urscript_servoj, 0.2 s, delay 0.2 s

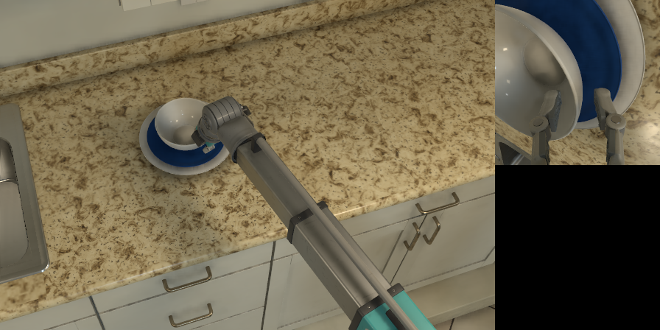R joints 76 187 178 3 -66 -97, 278 -895 78, 14 -38 -92, -31 86 -40, 30. Torso joints 791. Camera 521 0 1334, -21 -52 -82, -94 33 3
servoj([1.3303, 0.187, 0.178, 0.0460, -1.1580, -1.6869])
rq_move(146)
set_torso([0.791])

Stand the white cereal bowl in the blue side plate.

servoj([1.3391, 0.155, 0.147, 0.0929, -0.8858, -1.7148])
